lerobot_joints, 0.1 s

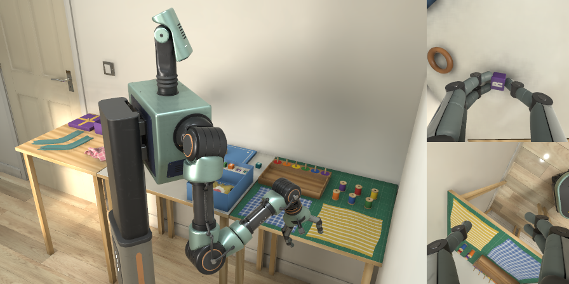R joints -11 12 128 10 -91 -153, 434 -268 922, 42 0 -91, -85 34 -40, 92, tips 0 -55 146, 12 54 147, -12 54 147. L joints 4 61 32 78 -60 -44, 307 777 826, 18 4 -98, -96 -21 -19, 20, tips 0 19 145, 12 -17 147, -12 -18 147. Torso joints 788. Base. Camera -313 -1114 1819, 38 81 -44, 91 -42 0
{"right_j1.pos": -11.4, "right_j2.pos": 12.3, "right_j3.pos": 127.8, "right_j4.pos": 10.0, "right_j5.pos": -90.6, "right_j6.pos": -152.7, "right_grip.pos": 73, "right_thumb_x.pos": 0.0, "right_thumb_y.pos": -54.8, "right_thumb_z.pos": 145.5, "right_index_x.pos": 11.5, "right_index_y.pos": 53.8, "right_index_z.pos": 146.7, "right_middle_x.pos": -11.5, "right_middle_y.pos": 53.9, "right_middle_z.pos": 146.8, "left_j1.pos": 4.5, "left_j2.pos": 61.0, "left_j3.pos": 31.8, "left_j4.pos": 77.8, "left_j5.pos": -60.1, "left_j6.pos": -44.2, "left_grip.pos": 16, "left_thumb_x.pos": 0.0, "left_thumb_y.pos": 19.1, "left_thumb_z.pos": 145.5, "left_index_x.pos": 11.5, "left_index_y.pos": -17.1, "left_index_z.pos": 146.7, "left_middle_x.pos": -11.5, "left_middle_y.pos": -18.2, "left_middle_z.pos": 146.5, "t1.pos": 787.9, "forward.pos": 0.0, "left.pos": 0.0, "turn_left.pos": 0.0}

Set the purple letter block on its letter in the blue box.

{"right_j1.pos": -11.4, "right_j2.pos": 12.4, "right_j3.pos": 127.8, "right_j4.pos": 10.1, "right_j5.pos": -90.6, "right_j6.pos": -152.7, "right_grip.pos": 73, "right_thumb_x.pos": 0.0, "right_thumb_y.pos": -55.1, "right_thumb_z.pos": 145.5, "right_index_x.pos": 11.5, "right_index_y.pos": 54.2, "right_index_z.pos": 146.7, "right_middle_x.pos": -11.5, "right_middle_y.pos": 54.3, "right_middle_z.pos": 146.8, "left_j1.pos": -2.0, "left_j2.pos": 63.8, "left_j3.pos": 39.0, "left_j4.pos": 81.6, "left_j5.pos": -59.8, "left_j6.pos": -39.3, "left_grip.pos": 4, "left_thumb_x.pos": 0.0, "left_thumb_y.pos": 8.2, "left_thumb_z.pos": 141.7, "left_index_x.pos": 11.5, "left_index_y.pos": -8.8, "left_index_z.pos": 144.3, "left_middle_x.pos": -11.5, "left_middle_y.pos": -10.4, "left_middle_z.pos": 144.3, "t1.pos": 787.9, "forward.pos": 0.1, "left.pos": -0.1, "turn_left.pos": 0.0}
